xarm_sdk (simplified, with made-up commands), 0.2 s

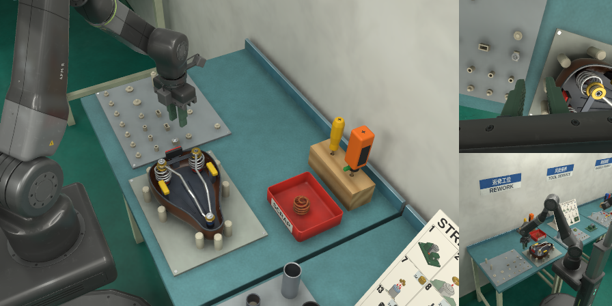R 456 202 132, 0 0 -100, 35 -94 0, 28. Base. Camera 145 -737 1002, 31 63 -72, 89 -45 -1
arm.set_servo_cartesian([456.5, 202.4, 132.0, 179.8, 0.2, 20.6])
arm.set_gripper_position(217)
base.move(0.0, 0.0, 0.0)

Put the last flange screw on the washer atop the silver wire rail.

arm.set_servo_cartesian([455.7, 234.2, 105.3, 179.8, 0.2, 6.1])
base.move(-0.2, -0.2, 0.0)
